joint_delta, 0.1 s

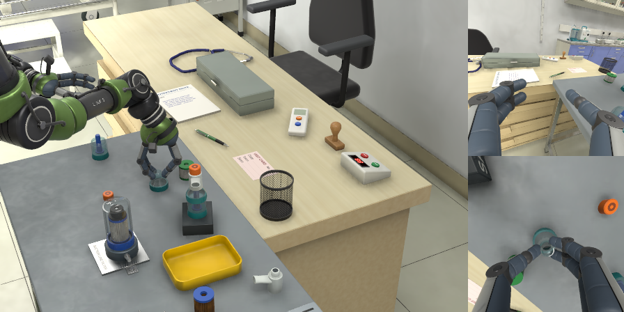R joints -23 10 72 -33 -68 -108, 520 -79 45, -7 6 -100, -77 63 9, 11, tips 0 -15 144, 12 13 146, -12 13 146. L joints 41 17 39 70 -103 -30, 546 323 111, 84 -49 -21, -50 -86 0, 61, tips 0 40 145, 12 -38 147, -12 -38 147. Torso joints 782. Camera -187 -1314 976, 51 67 -53, 79 -61 -1

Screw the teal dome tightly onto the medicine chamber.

R500496520503487491489t500518492i500484493m500484493 L497477535504498512501t500501500i500500500m500500500
